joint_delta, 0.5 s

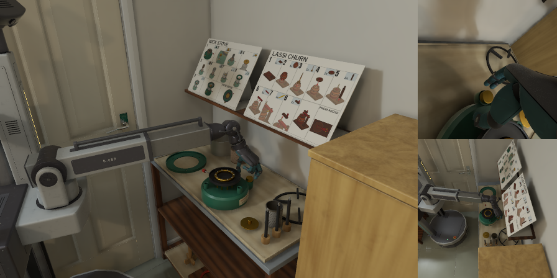R joints 0 93 222 -18 -72 43, 820 -31 106, -13 11 -99, 76 -63 -17, 62, tips 15 11 122, 24 85 123, 6 89 123, -9 31 78, -18 32 70. Torso joints 589. Base. Camera 290 -1097 845, 28 86 -43, 95 -33 -3

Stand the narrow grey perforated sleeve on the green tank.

R525535450532515440525t500487500i500512498m500510500r500500499l500501501 B500500500
